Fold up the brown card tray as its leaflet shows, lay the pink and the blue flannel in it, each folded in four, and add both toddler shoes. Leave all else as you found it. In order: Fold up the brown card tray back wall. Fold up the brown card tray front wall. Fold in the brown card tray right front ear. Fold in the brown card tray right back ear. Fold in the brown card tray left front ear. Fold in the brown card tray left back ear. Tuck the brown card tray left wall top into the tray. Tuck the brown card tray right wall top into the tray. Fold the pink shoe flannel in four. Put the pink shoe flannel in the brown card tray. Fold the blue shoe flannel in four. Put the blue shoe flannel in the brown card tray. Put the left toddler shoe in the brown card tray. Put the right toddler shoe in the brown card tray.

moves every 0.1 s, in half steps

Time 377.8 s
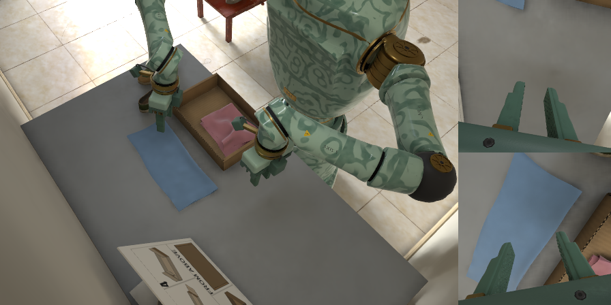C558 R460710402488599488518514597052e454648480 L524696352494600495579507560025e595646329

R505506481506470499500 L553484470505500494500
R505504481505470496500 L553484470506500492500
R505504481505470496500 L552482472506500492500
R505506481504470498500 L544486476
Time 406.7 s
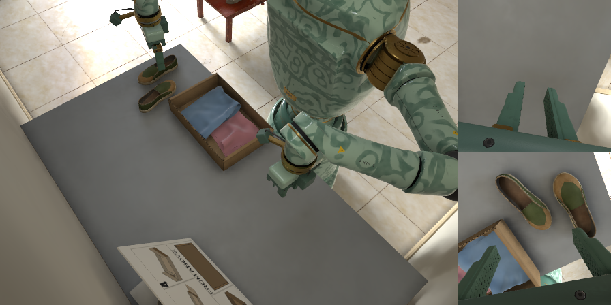C558 R451694450500600500462500593090e455635522 L538692344501600500580499561025e609645329

hold
hold
R498508499500494500482
R498518496500488500500
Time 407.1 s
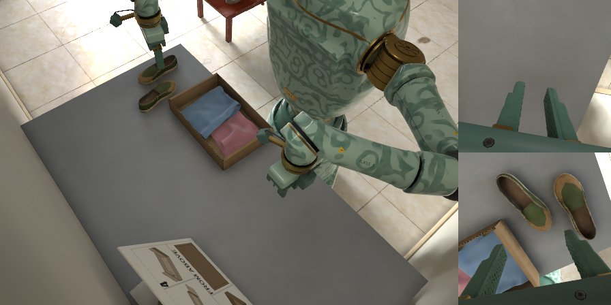C558 R451696450500600500460500592072e455636522 L538692344501600500580499561025e609645329

R496530492500482500500
R495540491500478500500
R493544490500476500500
R494544488499474502500
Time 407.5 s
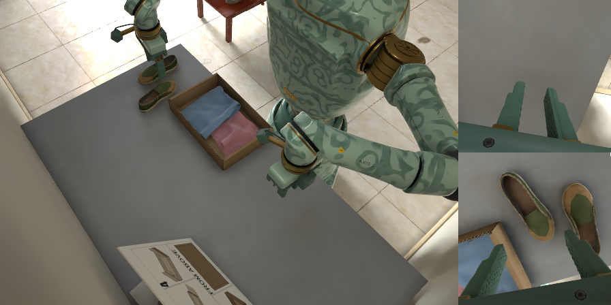C558 R450704448500600501445500584072e453639520 L538692344501600500580499561025e609645329

R496542489499474502500
R495544491499476502500
R493546492498478499500
R493546492498480499500
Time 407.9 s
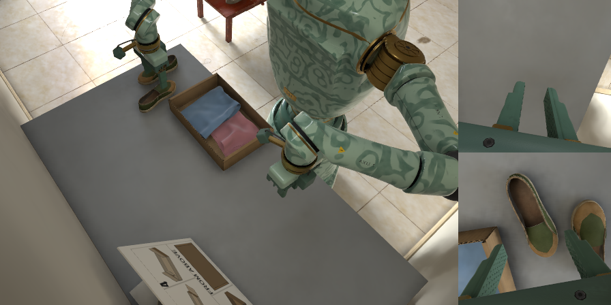C558 R448714446501600500431500573072e452643517 L538692344501600500580499561025e609645329

R495538496500484500500
R497528498499490502500
R498514499
hold
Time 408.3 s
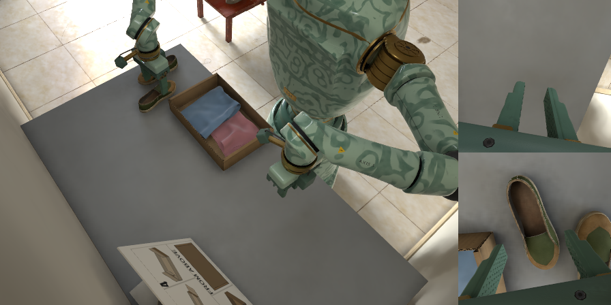C558 R448719445500600500427500568072e451645515 L538692344501600500580499561025e609645329

R502500501500500500500
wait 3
R500504500
R499512502
R499522502
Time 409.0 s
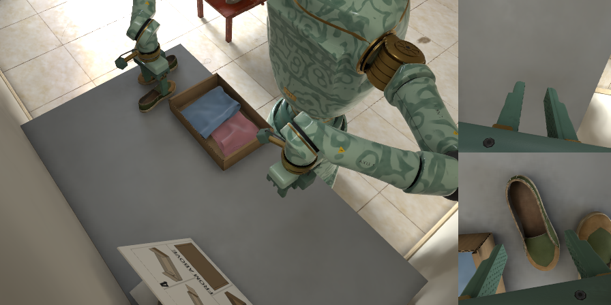C558 R448721445500600500427500568072e451646515 L538692344501600500580499561025e609645329

R499528502
R499532502
R499530502
R499524502
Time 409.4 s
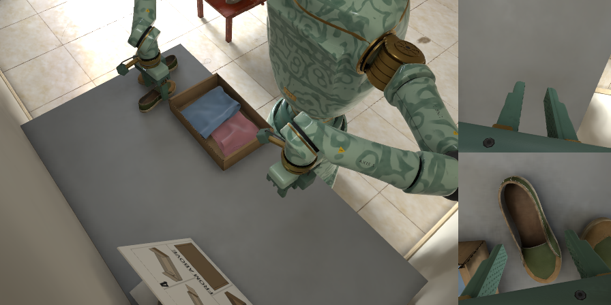C558 R447727445501600500427500568072e451649514 L538692344501600500580499561025e609645329

R502518501500500503500
R502510501
hold
hold
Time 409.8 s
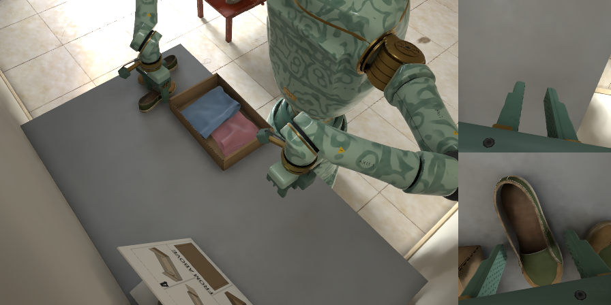C558 R447730446499600500427499568072e451651514 L538692344501600500580499561025e609645329

hold
R500498500500500500493
hold
R500498500500500500493
R502498501500500500493
